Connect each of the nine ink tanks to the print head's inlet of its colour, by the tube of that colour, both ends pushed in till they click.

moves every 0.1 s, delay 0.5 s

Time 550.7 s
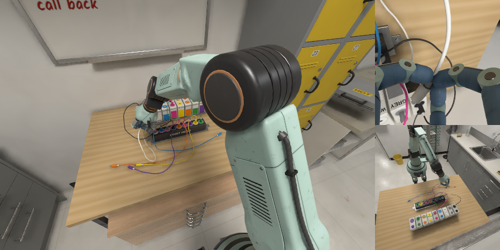C544 R439614367447584514419446522002t500486633i502502633m491506632e516524293

R502495544487525517500
R502496545486525518500
R502498546486524519500
R502502545486523519500
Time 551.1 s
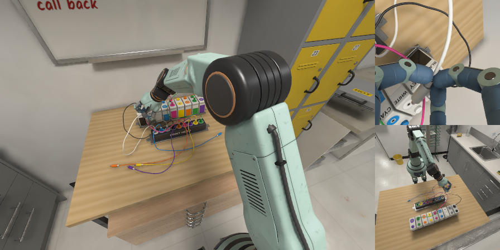C544 R440607385438574524450439561002t500486633i502502633m491506632e517527299

R501507543485522519500
R501515536485520518500
R500524528486517516500
R499528519489512511500
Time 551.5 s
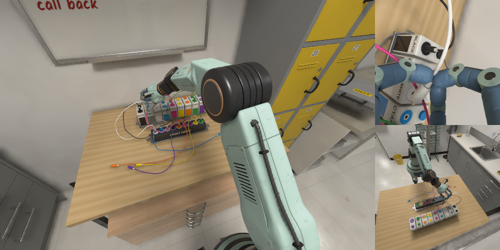C544 R441605405430563534494448585002t500486633i502502633m491506632e518535308

R499527511493507507500
R499520505497503503500t500505497i493496494
R500512501499501501500i494496495m504497497
R500505500
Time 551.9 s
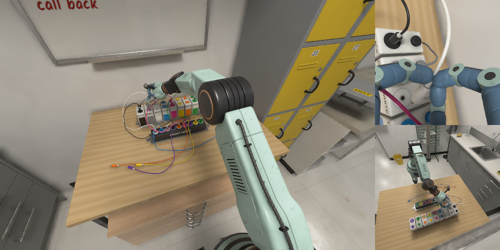C544 R441609423427552543534473590002t500486633i502502633m491506632e517546318

hold
hold
hold
hold
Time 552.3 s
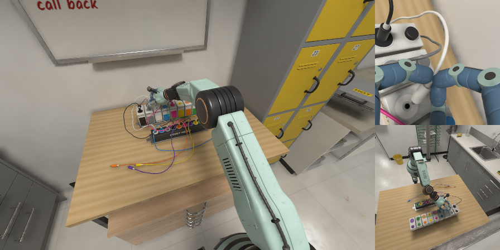C544 R441620427426550545544485588002t500486633i502502633m491506632e516555323

hold
R500504499
R501509499t500504498i494496496
R501510500
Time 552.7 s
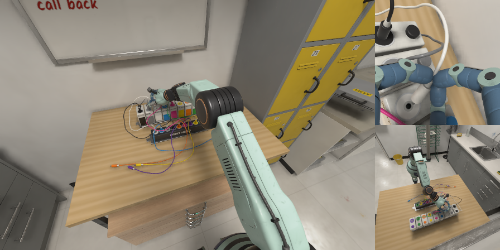C544 R441620427426550545544485588002t500486633i502502633m491506632e516556324

R501508500i495497496
R503505499498500499500m504497498
R505504498495500499500i494496495m504497497
R507504498494500499500t500505497m504496497
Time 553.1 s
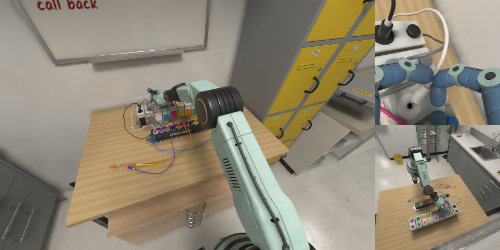C544 R441621427426550545544485588002t500486633i502502633m491506632e516556324

R508504498494500498500i492496494m504496496
R508504498494500498500
R508504498494500498500
R508505498494499498500
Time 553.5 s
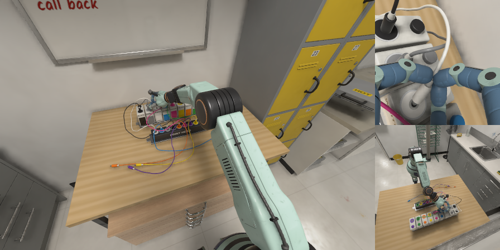C544 R442624427427551544544487589003t500486633i503502634m492506632e516557324

R508505499494499498500
hold
hold
hold
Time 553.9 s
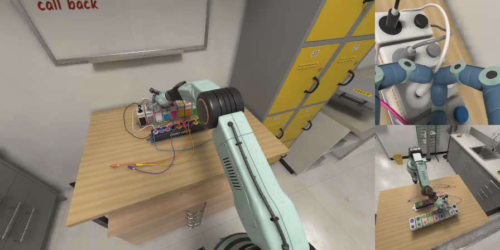C544 R444623426428556540544493589003t500486633i505502634m493506631e517557325

hold
R502509501499500499500
R502512501499501499500t500510493i485493488m508493493
R502515501t500516488i478488478m516489485
